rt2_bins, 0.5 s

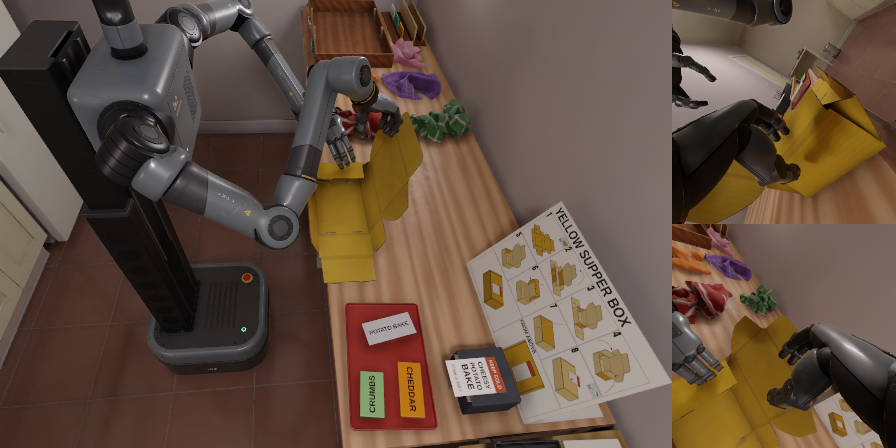R 573 22 1116, 1 1 -100, 88 48 1, 50, tips 17 13 123, 27 80 124, 6 80 124, -16 80 121. L 516 136 911, 42 -38 -82, -2 90 -43, 48, tips 17 -15 123, 26 -79 125, 6 -79 125, -15 -79 121. Base. Camera 368 -780 1743, 10 62 -78, 99 -8 6

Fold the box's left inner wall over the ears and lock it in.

0 187 149 140 129 126 57 122 128 128 128 128 128 128 128 128 128 128 128 128 128 128 128 128 128 128 167 128 128 128 128 128 128 128 128 128 128 128 128 128 128 128
